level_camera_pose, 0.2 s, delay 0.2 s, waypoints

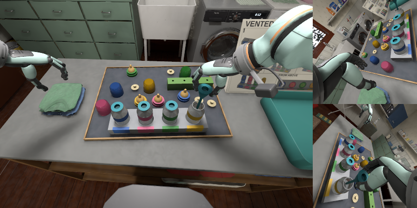R 134 286 257, 0 100 4, -83 -2 56, 30, tips 13 17 105, 18 59 105, 3 59 105. L -303 278 286, 0 100 0, -63 0 -78, 46, tips 12 -10 105, 18 -68 105, 3 -69 105. Base. Head 3 45. Camera 493, -1 81 59, 100 1 0
R534572314500600504417498556030t500500500i500500500m500500500 L424570322500600500437500422046t500500500i500500500m500500500 B500500500 E500500

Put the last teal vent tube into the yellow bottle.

R534587314500600500417500555026t500502500i500498500m500499499 L424570322500600500437500422047t500502500m500499500
